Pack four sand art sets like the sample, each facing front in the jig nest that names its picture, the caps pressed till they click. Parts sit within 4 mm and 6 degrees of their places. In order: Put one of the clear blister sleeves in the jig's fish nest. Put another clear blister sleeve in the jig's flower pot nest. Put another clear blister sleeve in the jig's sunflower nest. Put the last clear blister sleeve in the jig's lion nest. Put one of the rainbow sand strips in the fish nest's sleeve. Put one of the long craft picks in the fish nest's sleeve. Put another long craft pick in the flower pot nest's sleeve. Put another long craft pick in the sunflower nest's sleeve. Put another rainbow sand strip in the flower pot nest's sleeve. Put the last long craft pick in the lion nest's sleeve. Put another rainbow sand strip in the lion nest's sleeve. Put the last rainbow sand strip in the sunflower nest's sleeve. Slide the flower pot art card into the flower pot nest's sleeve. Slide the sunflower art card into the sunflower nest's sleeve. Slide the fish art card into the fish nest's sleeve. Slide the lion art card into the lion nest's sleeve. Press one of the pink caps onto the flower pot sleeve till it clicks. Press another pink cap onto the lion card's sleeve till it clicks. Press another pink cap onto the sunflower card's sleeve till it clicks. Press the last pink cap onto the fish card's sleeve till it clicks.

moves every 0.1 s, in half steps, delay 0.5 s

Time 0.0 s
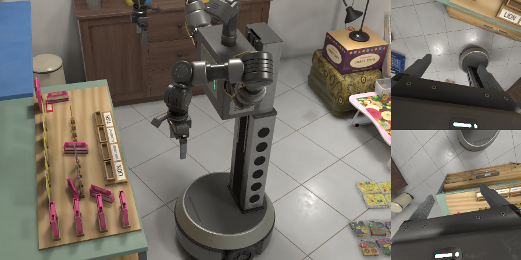C539 R440779771500600500532500405110e478700823 L489784579500600500468500595110e552703582

hold
R500498500 L500498500
R500490500e500490500 L500490500e500490500
R500480500e500480500 L500480500e500480500
R500470500e500470500 L500470500e500470500
R500462500e500464500 L502462501e500464500
R500454500e503456500 L500454500e500456503
R502448501e505452497 L500448500e501452506
R500450500e504454498 L500450500e500454503
R500456500e500458500 L502456501e500458500
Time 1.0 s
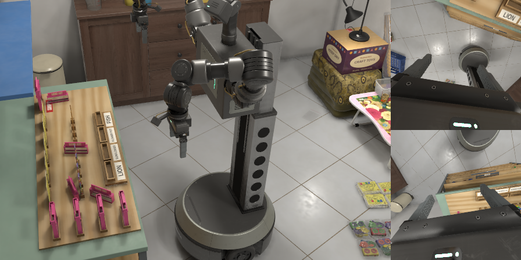C539 R440776771500600500532500405110e478697823 L489781579500600500467500595110e552700582

R500460500e499460502 L500460500e501460498
R500458500e500458500 L500458500e500458500
R500460500e500458500 L500460500e500458500
R502458501e500458500 L500456500e500458500
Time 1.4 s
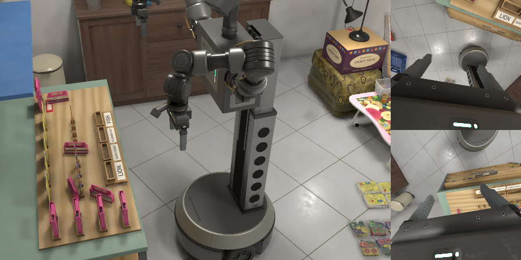C539 R440766771500600500532500405110e479687822 L489771579500600500467500595110e552690583

R502458501e500458500 L500458500e500458500
R500460500e499458502 L500460500e500458500
R500458500e500456500 L500458500e500456500
R500456500e500456500 L500456500e500456500
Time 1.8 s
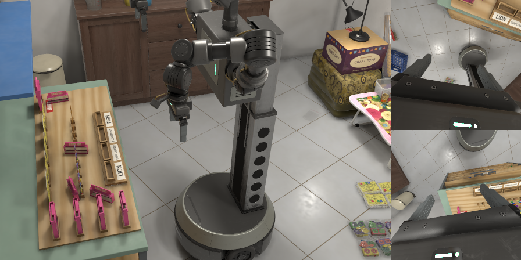C539 R440757771500600500532500405110e479679822 L489762579500600500467500595110e552681583

R500456500e500456500 L500456500e501456498
R500456500e500456500 L500456500e500456500
R500456500e500456500 L500456500e500456500
R500454500e500456500 L500456500e500456500
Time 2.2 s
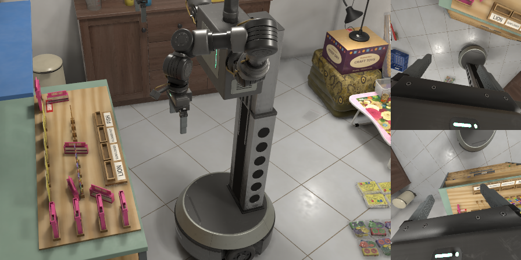C539 R440748771500600500532500405110e479670822 L489754579500600500467500595110e552673583

R500456500e500456500 L500456500e501456498
R500458500e499458502 L500458500e501458498
R500458500e500458500 L502456501e500458500
R500458500e500458500 L502456501e500458500
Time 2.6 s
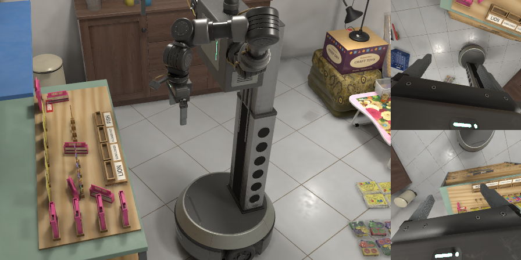C539 R440739771500600500532500405110e479661822 L489745579500600500467500595110e552663583

R502458501e500458500 L500458500e500458500
R502458501e500458500 L500460500e500458500
R500458500e500458500 L500460500e500458500
R500464500e497460500 L500464500e500460497
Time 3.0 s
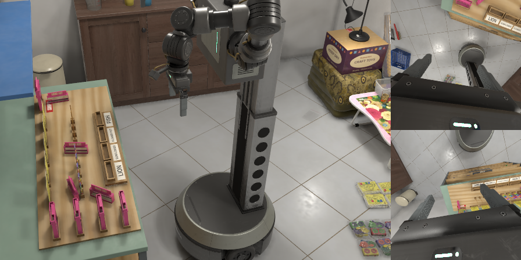C539 R440730771500600500532500405110e479652822 L489735579500600500467500595110e552654583

R500472500e493464502 L500472500e498464493
R500482500e493476502 L500482500e499476494
L500490500
hold
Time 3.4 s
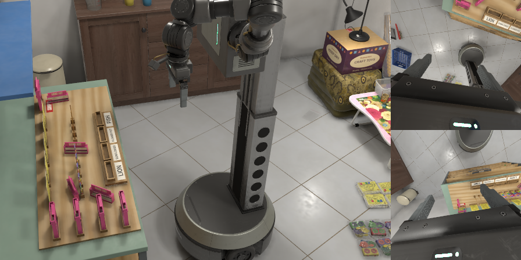C539 R440722771500600500532500405110e479645823 L489728579500600500467500595110e552648583

hold
hold
hold
B500500501
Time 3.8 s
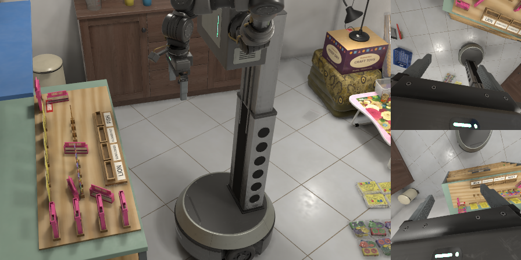C539 R440716771500600500532500405110e478638823 L489722579500600500468500595110e552640582

B500500505
B500500512
B500500520
B500500526
R501498496 L502500497 B500500532
